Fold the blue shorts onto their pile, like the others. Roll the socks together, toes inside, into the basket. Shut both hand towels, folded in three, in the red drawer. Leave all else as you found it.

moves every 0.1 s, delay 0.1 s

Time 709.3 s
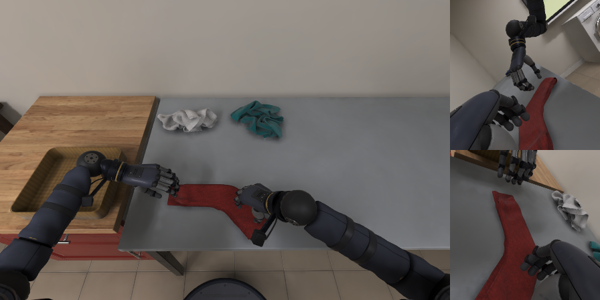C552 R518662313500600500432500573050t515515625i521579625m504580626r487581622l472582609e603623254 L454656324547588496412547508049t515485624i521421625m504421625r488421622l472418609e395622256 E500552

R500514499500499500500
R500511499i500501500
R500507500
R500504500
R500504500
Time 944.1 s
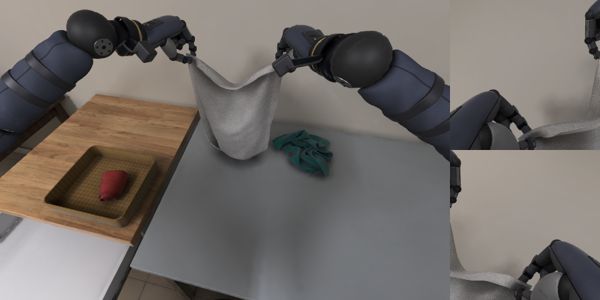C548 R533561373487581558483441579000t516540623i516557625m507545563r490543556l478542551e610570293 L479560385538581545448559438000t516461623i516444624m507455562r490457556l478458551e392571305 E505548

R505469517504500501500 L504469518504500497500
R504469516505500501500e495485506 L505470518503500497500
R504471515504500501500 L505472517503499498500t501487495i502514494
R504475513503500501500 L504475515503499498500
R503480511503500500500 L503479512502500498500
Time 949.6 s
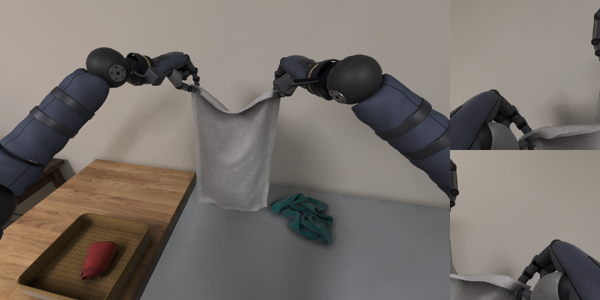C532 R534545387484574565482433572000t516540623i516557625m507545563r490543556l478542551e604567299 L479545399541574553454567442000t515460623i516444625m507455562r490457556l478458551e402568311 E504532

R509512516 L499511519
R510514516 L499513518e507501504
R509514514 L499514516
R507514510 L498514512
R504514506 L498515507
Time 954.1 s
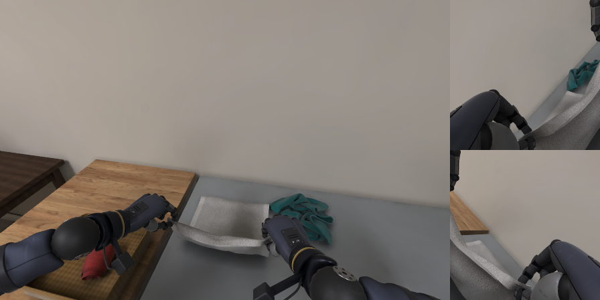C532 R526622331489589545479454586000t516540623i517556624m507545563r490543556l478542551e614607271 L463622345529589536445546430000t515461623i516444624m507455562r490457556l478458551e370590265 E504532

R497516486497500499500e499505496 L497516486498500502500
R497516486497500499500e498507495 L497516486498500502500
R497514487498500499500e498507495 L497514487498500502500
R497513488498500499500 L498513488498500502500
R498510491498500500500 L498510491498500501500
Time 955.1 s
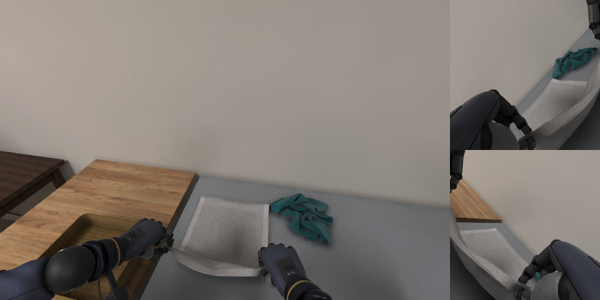C532 R523633322490591539479459589000t516540623i517556624m507545563r490543556l478542551e613612268 L461633336525591532444541428000t515461623i516444624m507455562r490457556l478458551e368590259 E504532

hold
E500512
E500537
E500563
E500575
E500563
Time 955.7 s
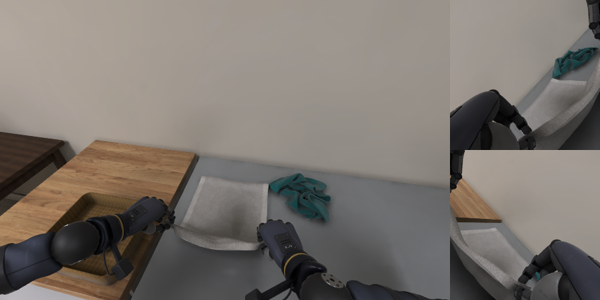C542 R524629322490591539479459589000t516540623i517556624m507545563r490543556l478542551e613609268 L461630336525591532444541428000t515461623i516444624m507455562r490457556l478458551e368587260 E504542

hold
hold
hold
hold
hold
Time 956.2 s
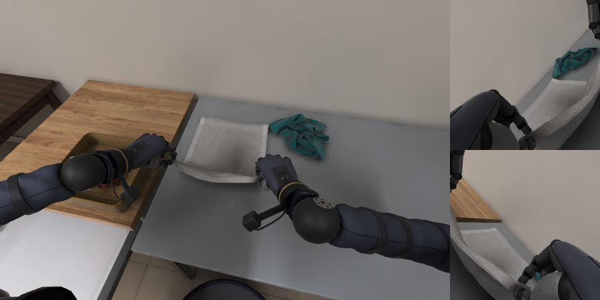C552 R524626323490591539479459589000t516540623i517556624m507545563r490543556l478542551e613605269 L461626337525591532443541428000t515461623i516444624m507455562r490457556l478458551e368583261 E504552

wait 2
R501503503499500500500 L500502502498500501500
R501506506497500499500 L500505505497500502500
R501508509495500499500 L501508509496500504500
R501509511494500499500 L502510511495500505500
R502510512493500498500 L502510513495500504500
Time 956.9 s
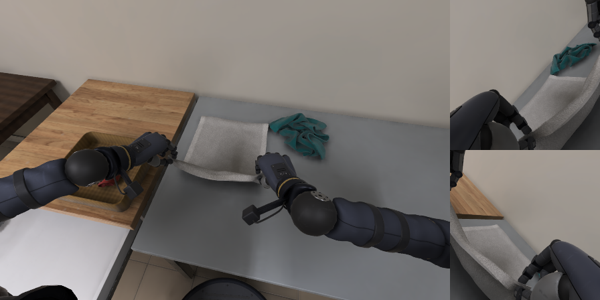C552 R524629326492594534479465591000t516540623i517556624m507545563r490543556l478542551e612605271 L462629340521594527442535426000t515461623i516444624m507455562r490457556l478458551e370586266 E504552

R502511513492500498500 L502511514494500504500
R502511515493500498500 L503511514494500505500
R503511515494500498500 L503511515495500504500
R503511515494500499500 L503511515495500504500
R503511515494500499500 L504510516496500504500
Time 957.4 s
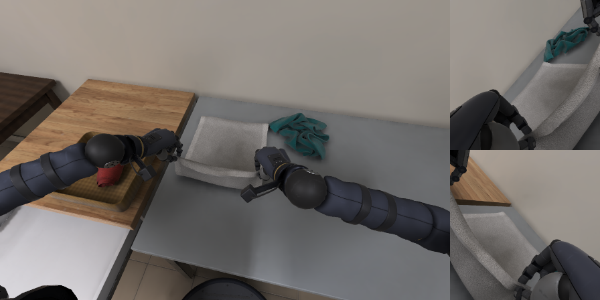C552 R526636333495598522477478595000t516539623i517556624m507545563r490543556l478542551e610603275 L463636347514598517440522423000t516461623i516444624m507455562r490457556l478458551e376591275 E504552

R503510516494500499500e498494510 L504510515496500504500
R503510516494500499500 L504511515495500504500e512503518
R504510516494500498500 L504510516495500504500
R503511515495500498500 L504510516496500504500
R503511514495500499500 L504511514496500503500
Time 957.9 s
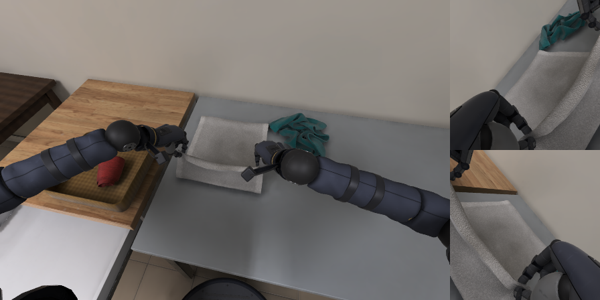C552 R527641341497599511477489597000t516539623i517556624m507545563r490543556l478542551e609601279 L465641355507599509438511422000t516461623i516445624m507455562r490457556l478458551e382593283 E504552

R503511514495500499500 L504511514496500503500
R503512515495500499500 L503512514496500503500
R503513514495500499500 L504513514497500503500
R503512514496500499500 L504513514497500503500
R503513514496500499500 L503513513496500503500
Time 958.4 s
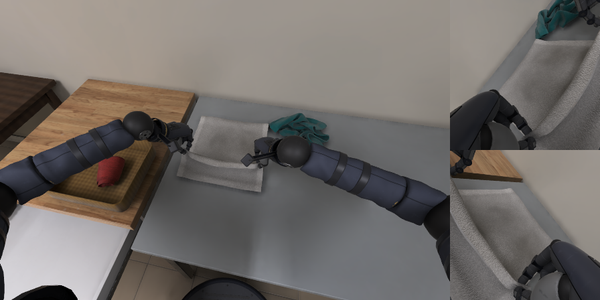C552 R529648349499600501477499597000t516539623i517556624m507545563r490543556l478542551e605601283 L466648363501600501438502422000t516461623i516445624m507455562r490457556l478458551e390596291 E504552

R502514512496500499500 L503513512496500503500
R502514511496500499500 L503514511497500503500
R502514510496500499500 L502515510498500503500
R502515509497500499500 L502515509498500502500
R501515507498500499500 L502515507498500501500
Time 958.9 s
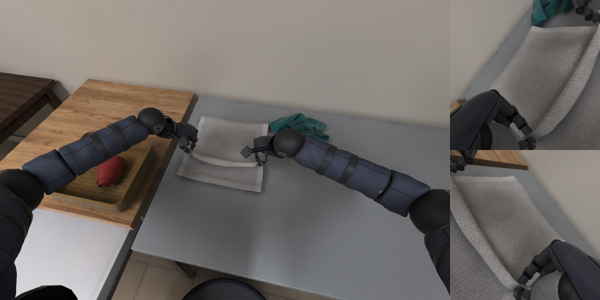C552 R530656356502600492477508597000t516539623i517556624m507545563r490543556l478542551e600602287 L468657369495600494438492422000t516461623i516445624m507455562r490457556l478458551e400598297 E504552

R501514505 L501514506499500501500
R501512504499500500500 L501511504499500501500
R501509503499500500500 L500508502
L500504501
R500501500
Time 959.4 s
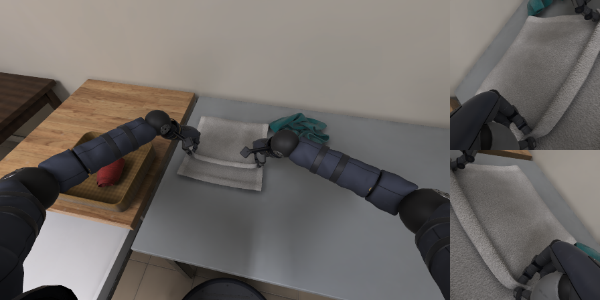C552 R531663358502599490477510597000t516539623i517556624m507545563r490543556l478542551e597603288 L468663372494599492438490422000t516461623i516445624m507455562r490457556l478458551e403600299 E504552

hold
hold
R500502499502500500500 L500503500502500499500
R500503499503500501500 L500504500503500498500
R500502498502500501500 L499503499
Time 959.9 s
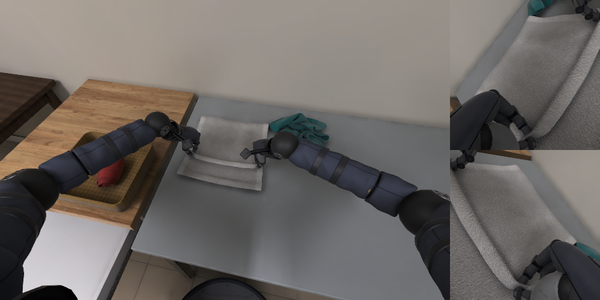C552 R531663358502600492477508597000t516539623i517556624m507545563r490543556l478542551e598604287 L468663372495600494438493422000t516461623i516444624m507455562r490457556l478458551e403601298 E504552

R500502498501500500500 L499502498
R499502497 L499502496
R499502494e503498500 L499503494
R499502492 L498502491
R498501490 L497502489
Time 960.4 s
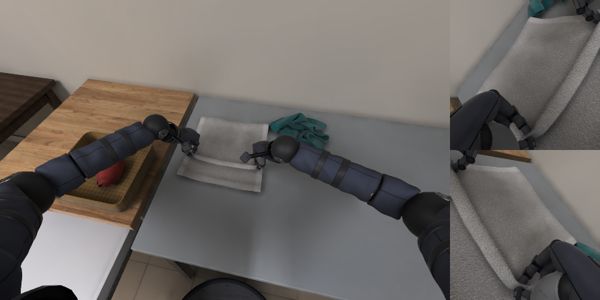C552 R530663356502600494477506597000t516539623i517556624m507545563r490543556l478542551e599603286 L468663370496600495438493422000t515461623i516444624m507455562r490457556l478458551e401601296 E504552

R498502488 L497502488
R498502487 L497502487
R497502485 L496503485
R496502483 L496502483
R496501482 L495502481
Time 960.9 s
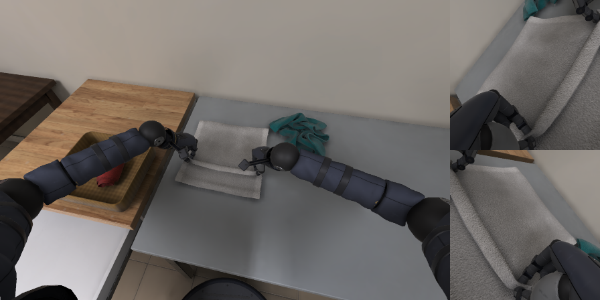C552 R529663349502600494477506597000t516539623i517556624m507545563r490543556l478542551e601605283 L466663363496600495438493422000t515461623i516444624m507455562r490457556l478458551e396601292 E504552

R496501481 L496502481
R497502484 L496502484
R498502488 L497502488
L498502493
hold
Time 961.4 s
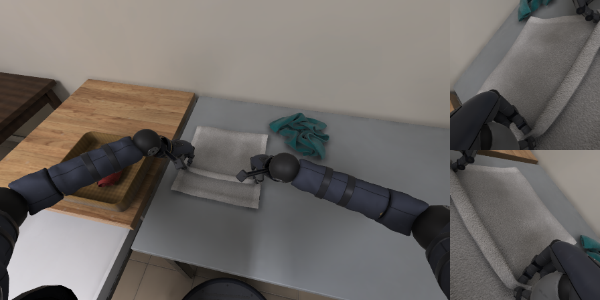C552 R527663342502600494477506597000t516539623i517556624m507545563r490543556l478542551e602606281 L465663356496600495438493422000t515461623i516444624m507455562r490457556l478458551e392601288 E504552

hold
R500501499
hold
R500499500t500509497i501491497m500500502r500499502l500499501 L500500500t501492497i502509497m500500502r500501502l500500501e499496502
R500497501t499499500i499500500m500500504r500498506l501498505 L500497501t500502500i500499500m500501507r500501504l501502505
R500497501501500500500t499491501i499508501m500498508r500497507l500499506 L500497501501500500500t500510501i499492501r500503507
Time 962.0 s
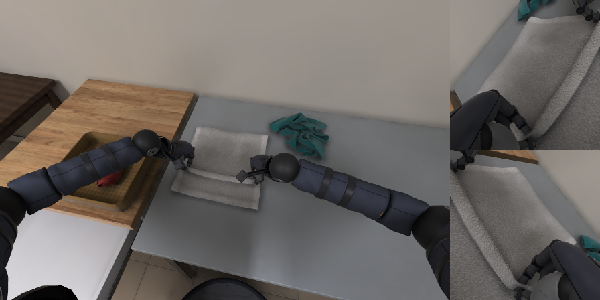C552 R527663342502600493477507597000t516538624i516556624m507545565r490541558l478541552e603606281 L465662356496600495438493422000t516462623i516444624m507456565r490458558l478459553e391600289 E504552

R500497501t499492501i499507501m499499509r500499507l501499507 L500498500501500499500t499509501m499501508r500502507l501502506
R500498500502500501500t499487501i499511501 L500498499502500498500t500512501i499489501r500501505
R499498500503500501500t500495500i500504500m500500502r500500502l501499503 L501498499t500505500i500495500r500500502l500500502
R499498499t500493500i500507500m500500501r500500502 L501498499502499499500t500507500i500493500m500500502r500500502l500500501
R500498500502500500500t500498500i500502500r500500501 L501498500502500498500t500503500i500497500l500500501
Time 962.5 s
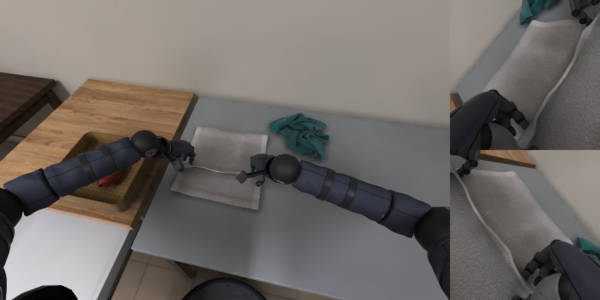C552 R527661342501600497477503597014t515526624i516567625m506543573r490540565l479539560e603606280 L465661356498600498438497422015t515474624i516432625m506457573r490460565l479461559e390600287 E504552

R500499500502500501500t500493500i499507500 L500499500502500498500t500506500i499494500
R499500500502500501500t500497500i499503500
R499500500503500500500t500493500i500507500 L501500499502500499500t500506500i500494500
R499500499503500500500t500497500i500503500 Li500497500
R499500499502500501500t500494500i500506500 L501500499502500498500t500506500i500495500
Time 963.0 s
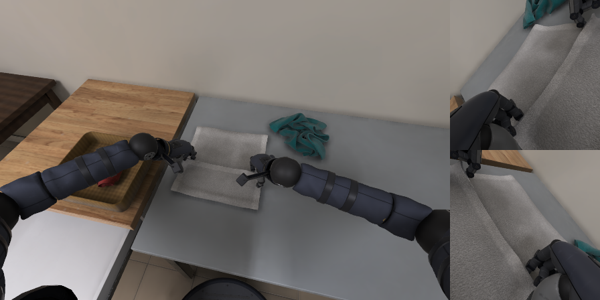C552 R527661342500600502477498597026t515519624i515575625m506543574r490540566l479539560e604607279 L466661355500600501438501422026t515482624i515424625m506457574r490460566l479461560e389600286 E504552

R499500500502500501500
L500500500502500499500
R500500500502500500500t500498500 L500500500502500499500
L500500499501500499500
R500500499
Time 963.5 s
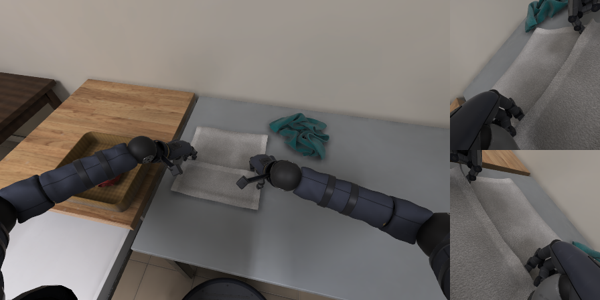C552 R526661342499600505477495597032t515515624i515579625m506543574r490540566l479539560e604608277 L466661355503600504438505422032t515486624i515421625m506457574r490460566l479461560e388601284 E504552

L500500500
hold
hold
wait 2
R501497504501501501500 L501497504500499500500
R502494509501502501500t500501500i500499500 L502494509500498500500t500499500i500501500
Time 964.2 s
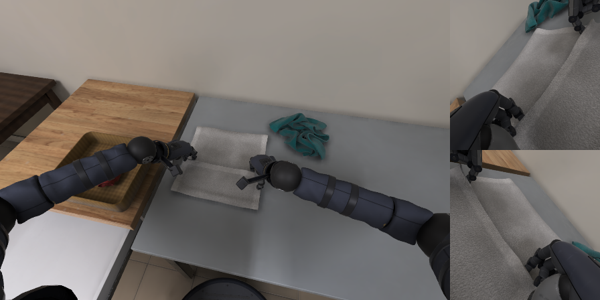C552 R526661343499600505477494597032t515514624i515579625m506543574r490540566l479539560e604608278 L466661356503600504438505421032t515486624i515421625m506457574r490460566l479461560e389601285 E504552

R504492514501503500500 L502492514501497499500
R504490517501504500500 L503491517501496499500
R505490520500505500500t501506499i501495499m500500499r500500499l500500499e496493511 L504489520500495500500t500494500i500504500m500500499r500500499l500500499
R506490523499505500500t500502500i500498500m500500501r500501500l500500499e495492513 L504489523500495500500t500498500i500502500m500499500r499500500l501500500
R506490525499505500500t500505500i500495500m500501500r500500499e494493513 L505490525500495500500t500495500i500505500m500500499r500500499
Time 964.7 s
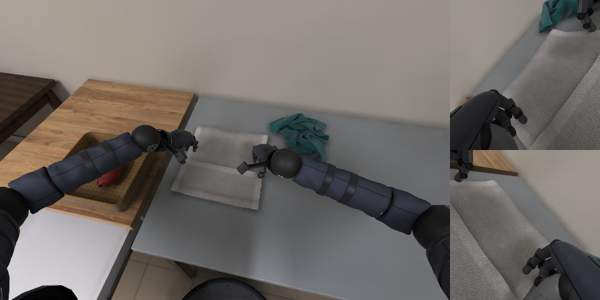C552 R529656353499600506485494599026t515518624i516575625m506543574r490540565l479539559e602605282 L468655366504600505445506417027t515482624i515424625m506456574r490460566l479461559e394601290 E504552

R505491524499505500500t500499500i500501500m500500501r500500501l500500501 L505491525499495501500t500501500i500501500m500500501r500500501
R506491525499504500500t500504500i500496500m500500499r500499500l501500500 L506491525499495501500t500496500i500504500m500501500r500500499
R506492525499504500500t500499500i500499500m500500501r500500501l500500501 L506493525499495501500t500501500i500501500m500500501r500500501
R506495525499505499500t500504500i500495500m500500499r500500499l500500499 L505496525499496501500t500496499i500505499m500500499r500500499l500500499
R506498525499505499500t500501500i499500500m500500501r500501500l499500500 L505498525499496501500t500500501i500501500m500499500r500499500l499500500
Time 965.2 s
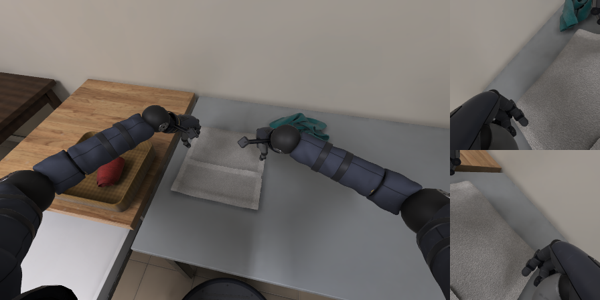C552 R532651367500600503494497600023t515520624i515572625m506543574r490540566l479539560e597602289 L471651380502600503452503412023t515480624i515428625m506457574r490460566l479461559e403600299 E504552

R506500525498504500500t500501500l501500500 L505500525499496501500t500500501i500499500r500499500
R506501525498504500500i500501500r500500501l501500500 L505501525498496501500t500501500i500499500m500500501r500500501l500500501
R506503525498504500500 L506503526498496501500t500499500
R505504525498504500500 L506505525498496501500i500499500
R505506523498504500500t500505499i500495499m500500499r500500499e485493512 L505506523498496501500t500494499i500503500m500500499r500500499l501500499
